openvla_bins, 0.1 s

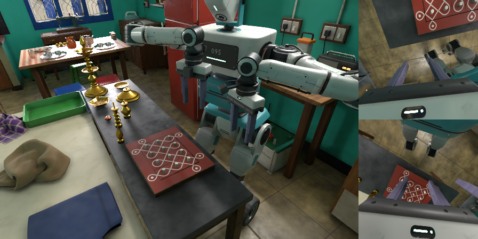R 59 -69 886, 4 84 55, 79 31 -53, 70. L 224 50 799, 5 84 55, -45 -47 76, 70. Base. Camera 634, -5 -84 -55

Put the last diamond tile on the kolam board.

done
